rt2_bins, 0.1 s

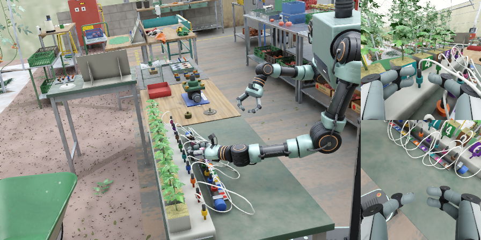R 433 -209 139, 46 50 -74, 85 -49 20, 20, tips 0 -19 130, 12 18 130, -12 18 131. L 679 128 124, 88 -46 -8, -46 -88 -4, 24, tips 0 21 130, 12 -19 131, -12 -20 131. Base. Camera 477 1457 843, 16 -90 -40, -99 -12 -12

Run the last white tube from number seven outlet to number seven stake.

0 128 128 128 128 128 128 214 128 128 128 128 128 128 128 128 128 112 134 130 137 134 122 214 128 127 128 128 128 128 128 128 128 128 128 128
